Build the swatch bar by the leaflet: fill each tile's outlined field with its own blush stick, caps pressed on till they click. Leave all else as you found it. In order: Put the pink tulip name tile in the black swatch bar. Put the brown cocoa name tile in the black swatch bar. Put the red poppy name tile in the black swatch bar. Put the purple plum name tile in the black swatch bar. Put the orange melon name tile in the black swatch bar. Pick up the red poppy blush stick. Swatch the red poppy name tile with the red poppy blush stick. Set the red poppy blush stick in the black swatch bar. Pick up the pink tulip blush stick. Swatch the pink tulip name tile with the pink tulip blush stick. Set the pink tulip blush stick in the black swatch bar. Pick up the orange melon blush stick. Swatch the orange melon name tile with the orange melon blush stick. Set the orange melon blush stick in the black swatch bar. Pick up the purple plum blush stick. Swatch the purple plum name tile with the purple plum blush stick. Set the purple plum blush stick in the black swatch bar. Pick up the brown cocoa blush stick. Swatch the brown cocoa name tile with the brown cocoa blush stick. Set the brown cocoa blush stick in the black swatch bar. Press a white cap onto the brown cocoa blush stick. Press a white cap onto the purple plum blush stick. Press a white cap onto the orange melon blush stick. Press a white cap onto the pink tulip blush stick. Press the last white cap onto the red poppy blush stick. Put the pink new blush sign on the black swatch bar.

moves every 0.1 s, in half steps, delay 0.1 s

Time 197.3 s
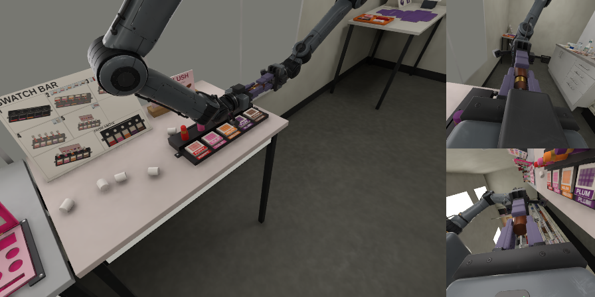C542 R531605451429500429500600500026e629542515 L531605451572500569569500428027e446545363

hold
hold
hold
hold
R507500507
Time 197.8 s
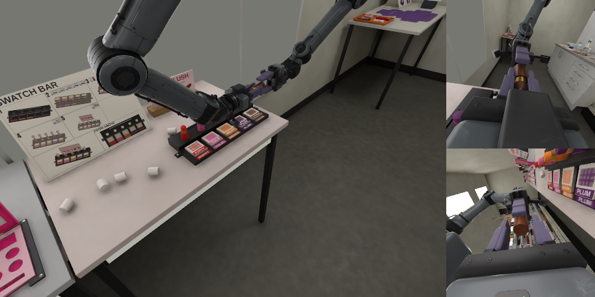C542 R531605451429500429500600500046e629542515 L531605451573500569569500427026e446545363

R520500520
R538500540 L499502506496500505500
R553500554 L498508511489500512500
R553500554 L492518521476500522500
R540500541 L491524530467500533500
